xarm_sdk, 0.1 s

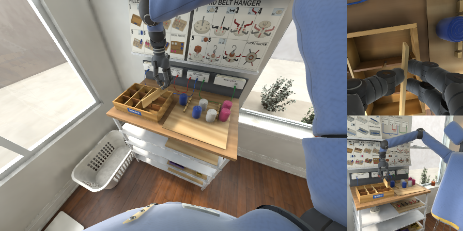R 758 64 154, -7 -4 -100, -56 -82 7, 0, tips 0 -11 176, 15 10 177, -15 10 178. Camera 137 -3 547, 68 0 -73, 0 -100 0
arm.set_servo_cartesian([757.9, 63.9, 154.3, 176.0, 2.1, -34.4])
arm.set_gripper_position(0)
arm.move_thumb(0.0, -11.4, 175.7)
arm.move_index(15.2, 10.2, 177.4)
arm.move_middle(-15.2, 10.3, 177.7)

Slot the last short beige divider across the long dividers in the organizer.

arm.set_servo_cartesian([778.8, 87.3, 149.1, 176.5, 1.8, -26.6])
arm.move_thumb(0.0, 7.2, 166.6)
arm.move_index(15.2, -3.6, 171.7)
arm.move_middle(-15.2, -3.1, 171.4)
